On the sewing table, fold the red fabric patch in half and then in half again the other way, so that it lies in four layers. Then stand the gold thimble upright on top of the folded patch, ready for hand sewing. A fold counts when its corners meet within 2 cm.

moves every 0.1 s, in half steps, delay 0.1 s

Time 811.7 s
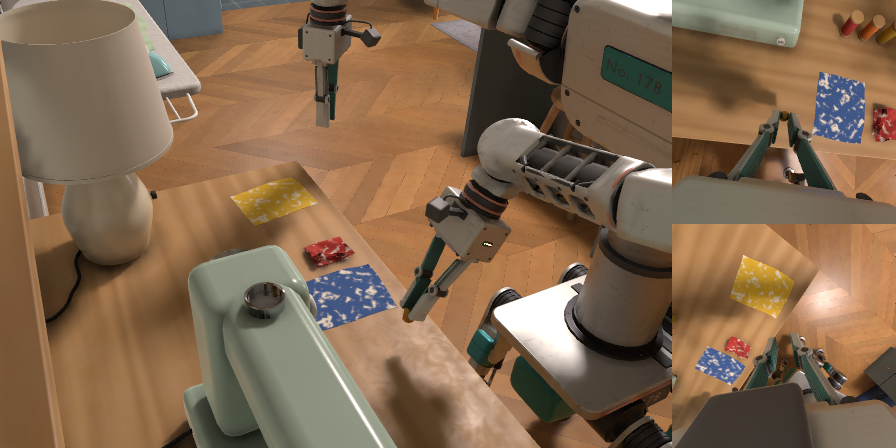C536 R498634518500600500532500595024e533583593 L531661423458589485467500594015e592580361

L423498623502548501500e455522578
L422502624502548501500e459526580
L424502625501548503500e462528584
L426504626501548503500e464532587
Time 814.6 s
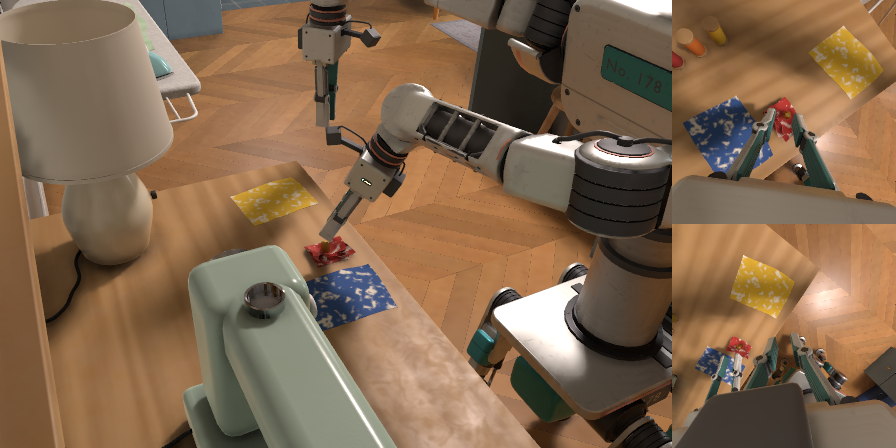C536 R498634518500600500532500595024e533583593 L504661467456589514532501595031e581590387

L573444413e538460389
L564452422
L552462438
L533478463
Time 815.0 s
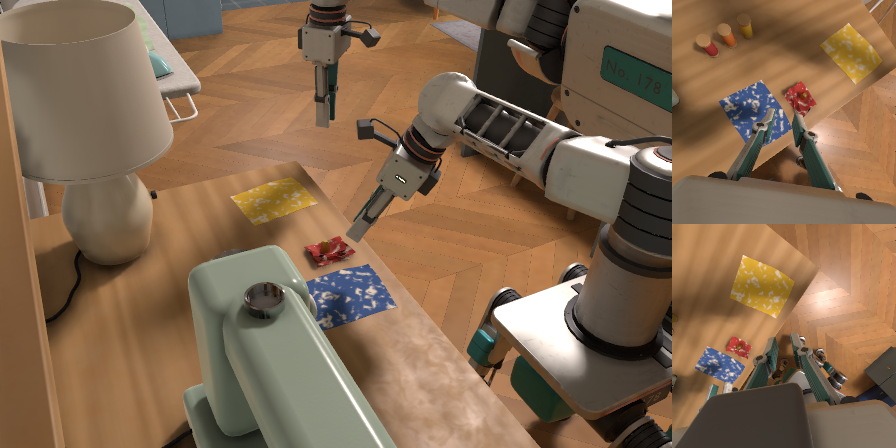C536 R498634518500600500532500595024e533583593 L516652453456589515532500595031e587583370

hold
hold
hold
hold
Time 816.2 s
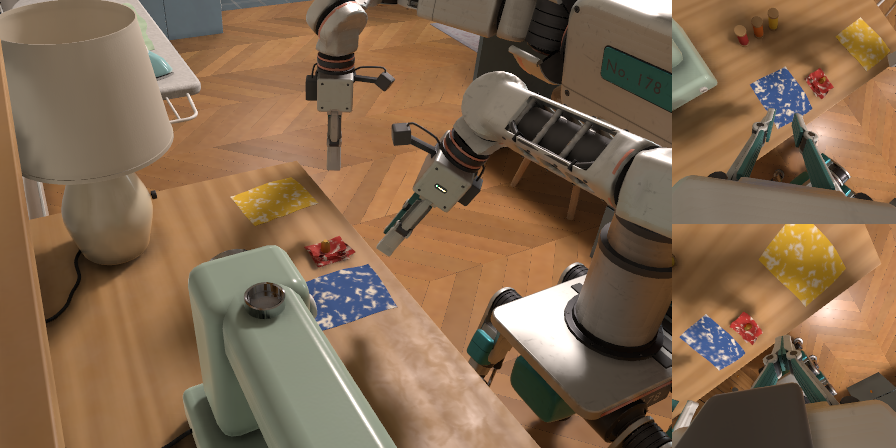C536 R503652492501600496493504600000e522590575 L526645436457589515532500595031e597578354

R525590388491448500500
R521586406494456499500
R515576436496472500500 L500500500
R509566462
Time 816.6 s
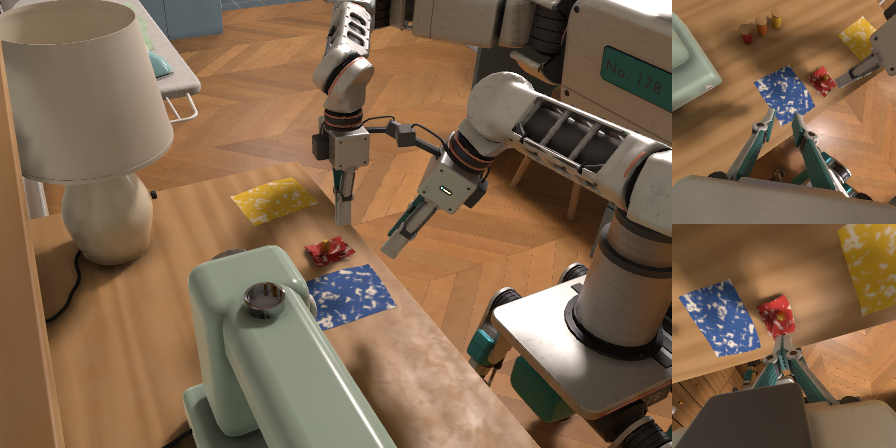C536 R507668473504600493464508593000e517597560 L526645435457589514532500595031e597578354

R506552483497496501500
R503538490
R501522494
hold
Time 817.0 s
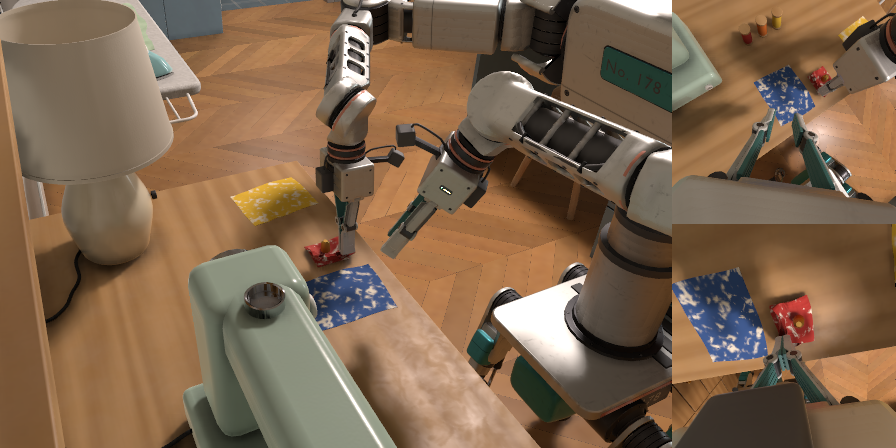C536 R508677469504600492460508591000e516601557 L526645435457589514532500595031e597578354

hold
hold
hold
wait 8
R500482500
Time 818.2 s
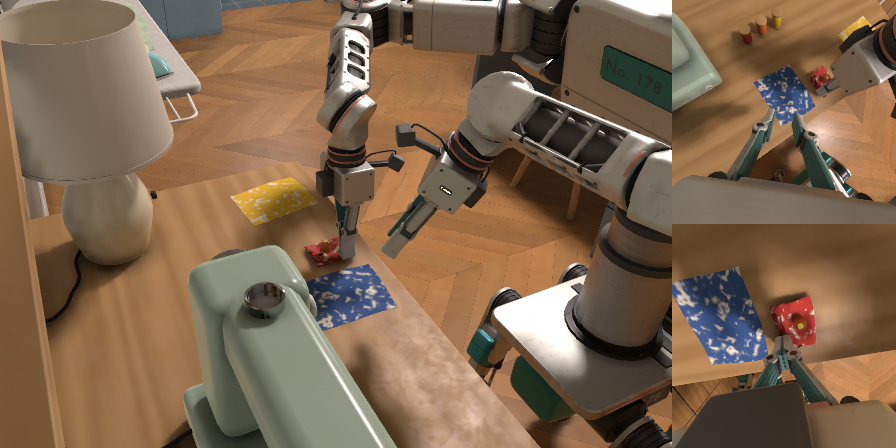C536 R508677469503600492461509591000e516601557 L526645435457589514532500595031e597578354

R499462502
R497446505
R497440516502504501500
R491434538504514502500
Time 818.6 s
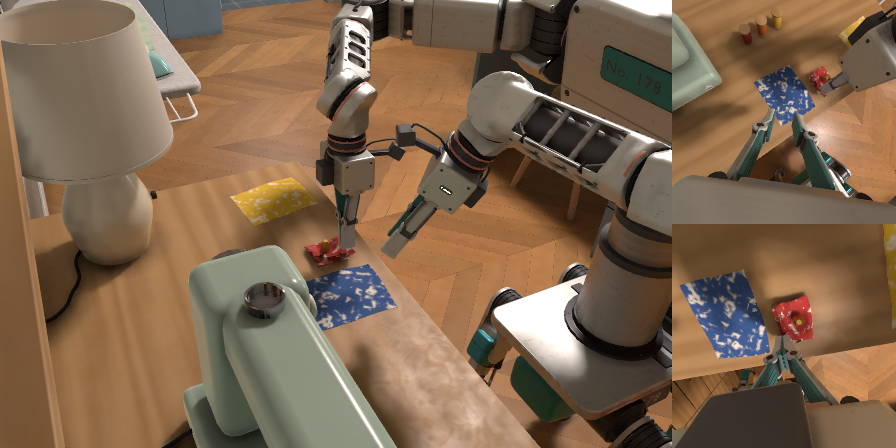C536 R508669470503600492461508592000e516597559 L526645435457589514532500595031e597578354

R485430564508526502500
R481428586510534503500
R479430594511536501500
R480440583509532500500
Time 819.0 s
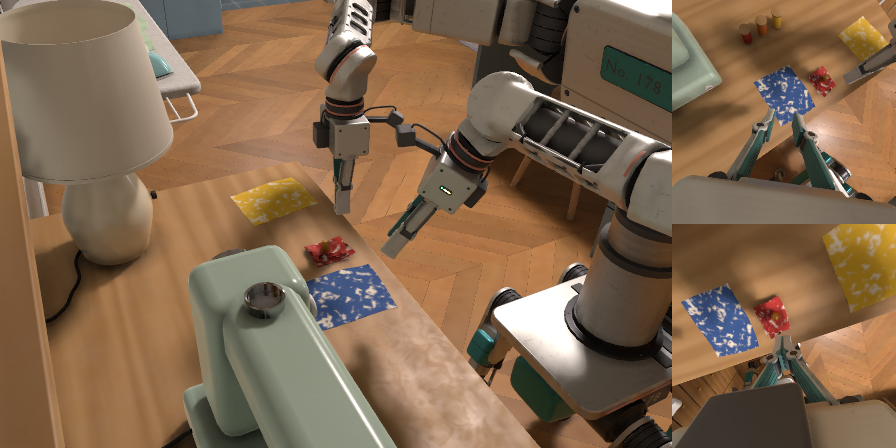C536 R505657483500600496478504597000e520590569 L526645435457589514532500595031e597578354

R485456564509524500500
R491474538506514501500
hold
hold
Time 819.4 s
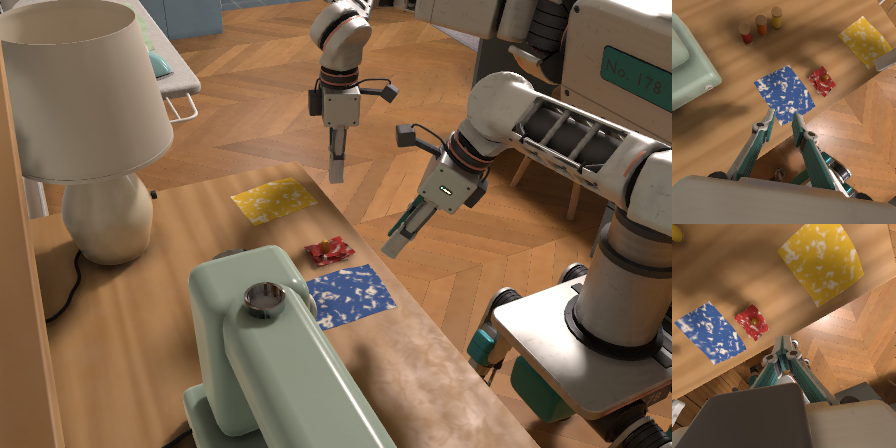C536 R503651492500600500489500599000e522586574 L526645435457589514532500595031e597578354

hold
hold
R500500500500500500540
hold
hold
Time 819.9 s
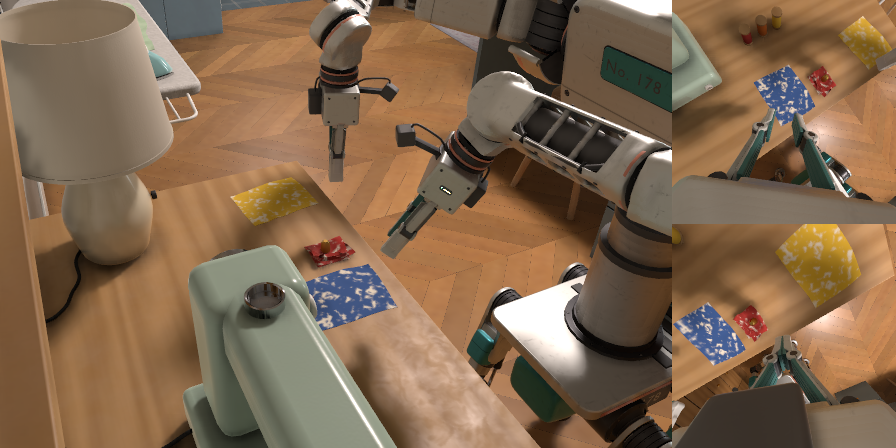C536 R503651492500600500489500599007e522586574 L526645435457589514532500595031e597578354

hold
hold
hold
hold
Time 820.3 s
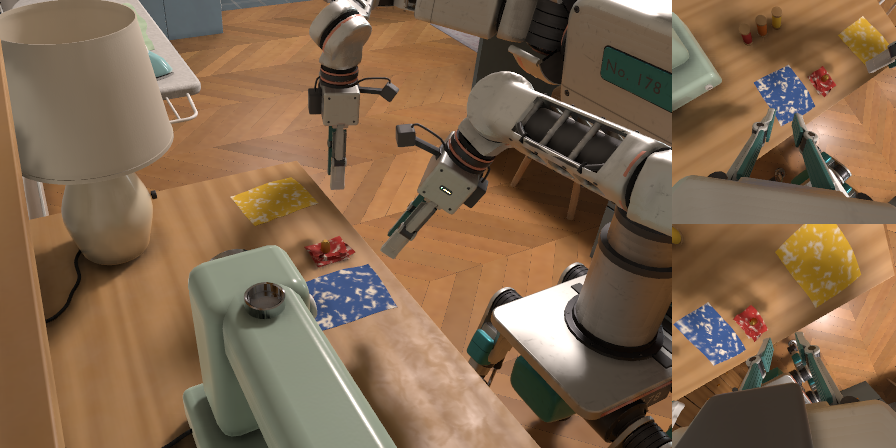C536 R503651492500600500489500599040e522586574 L526645435457589514532500595031e597578354

hold
hold
hold
hold
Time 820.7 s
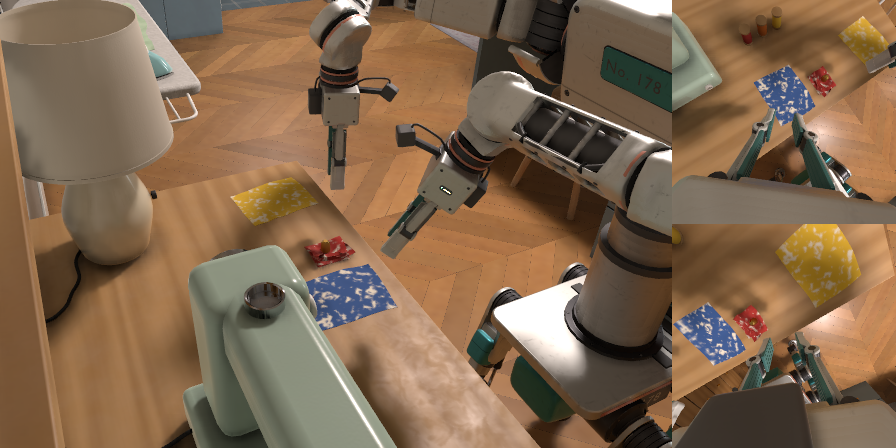C536 R503651492500600500489500599040e522586574 L526645435457589514532500595031e597578354

hold
hold
hold
hold
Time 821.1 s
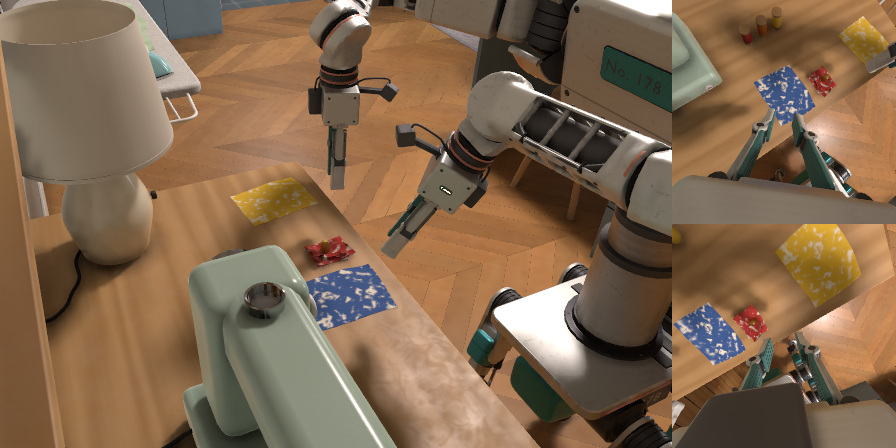C536 R503651492500600500489500599040e522586574 L526645435457589514532500595031e597578354

done
